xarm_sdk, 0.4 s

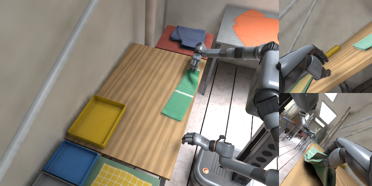R 491 -315 80, -1 70 -71, -2 71 70, 1, tips 16 35 124, 24 52 125, 6 54 126, -13 48 121. L 352 296 81, 64 3 -76, -76 -3 -65, 25, tips 17 -26 123, 25 -68 124, 6 -68 124, -14 -67 121. Base. Camera 326 991 1234, 29 -59 -75, -90 -43 0
right.set_servo_cartesian([490.6, -315.1, 80.4, 135.4, 0.5, -179.0])
right.set_gripper_position(11)
right.move_thumb(16.1, 35.2, 124.5)
right.move_index(23.9, 52.0, 125.2)
right.move_middle(5.6, 53.8, 125.9)
right.move_ring(-12.7, 48.1, 121.4)
left.set_servo_cartesian([351.9, 296.5, 81.4, -139.8, 0.5, -87.7])
left.set_gripper_position(224)
left.move_thumb(16.8, -26.1, 123.2)
left.move_index(25.4, -67.9, 124.5)
left.move_middle(5.6, -67.9, 124.2)
left.move_ring(-14.4, -67.4, 121.0)
base.move(0.0, 0.0, 0.0)

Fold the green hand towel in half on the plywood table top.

right.set_servo_cartesian([486.5, -286.1, 111.2, 142.7, 0.7, -179.8])
right.set_gripper_position(0)
right.move_thumb(21.0, 68.3, 109.8)
right.move_index(22.9, 34.2, 117.3)
right.move_middle(5.6, 42.4, 120.2)
right.move_ring(-13.1, 48.0, 121.1)
left.set_servo_cartesian([351.4, 296.4, 81.6, -139.8, 0.5, -87.7])
left.set_gripper_position(225)
left.move_thumb(16.8, -26.2, 123.1)
left.move_index(25.6, -68.3, 124.3)
left.move_middle(5.6, -68.3, 124.1)
left.move_ring(-14.4, -67.0, 120.7)
